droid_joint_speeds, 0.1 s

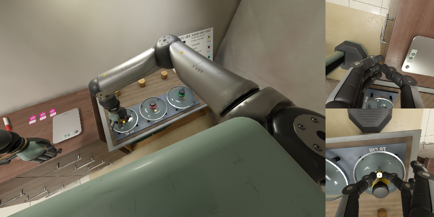R joints 89 -6 -112 82 -67 2 84, 464 95 111, 1 2 -100, -7 100 2, 11, tips 0 -16 145, 23 78 145, 0 13 146, -23 78 145. L joints 104 79 -120 113 -74 -4 -45, 406 444 155, 0 0 -100, 98 20 0, 0, tips 0 11 142, 23 0 145, 0 -6 147, -23 0 145. Torso joints 822. Base. Camera 115 -24 735, 47 -20 -86, -38 -92 0

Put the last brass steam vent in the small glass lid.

[-0.03, -0.02, -0.01, 0.01, 0.01, -0.04, 0.03, 1.00, 0.000, 0.000, 0.000, 0.000, 0.000, 0.000, 0.000, 0.000, 0.000, 0.000, 0.000, 0.000, 0.00, 0.00, 0.00, 0.00, 0.00, 0.00, 0.00, 1.00, 0.000, -0.062, -0.024, 0.000, 0.032, -0.011, 0.000, 0.043, -0.016, 0.000, 0.026, -0.011, 0.000, 0.000, 0.000, 0.00]
